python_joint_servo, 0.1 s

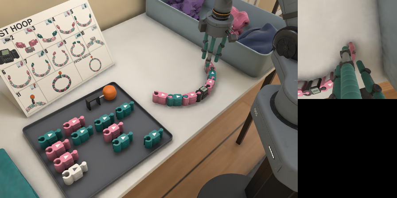R joints 96 -36 31 126 -6 26 -44, 193 -418 65, 0 0 -100, -39 -92 0, 45. Torso joints 738. Base. Camera 493 463 766, -4 -68 -73, -100 3 3
arm.servo_j([1.674, -0.621, 0.544, 2.206, -0.109, 0.449, -0.772])
arm.gripper.move(0.045)
torso.move(0.738)
base.move(0.000, 0.000, 0.000)

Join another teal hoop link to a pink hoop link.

arm.servo_j([1.624, -0.668, 0.445, 2.266, -0.125, 0.503, -0.791])
arm.gripper.move(0.052)
base.move(0.000, 0.000, 0.001)
